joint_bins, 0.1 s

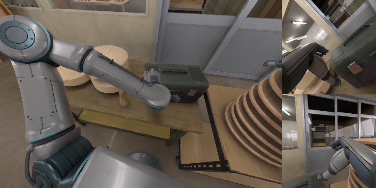R joints 142 94 84 131 -92 -61 96, 486 -251 530, 69 52 -51, 72 -40 56, 93, tips 15 -10 122, 21 103 119, 4 105 123, -13 105 119, -28 102 98. L joints 141 30 57 135 22 110 -98, 490 91 275, 46 22 -86, -83 -24 -50, 93, tips 15 10 122, 21 -104 119, 4 -105 123, -13 -106 120, -28 -102 98. Torso joints 762. Camera 121 25 643, 58 21 -79, 34 -94 0

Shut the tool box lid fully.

done
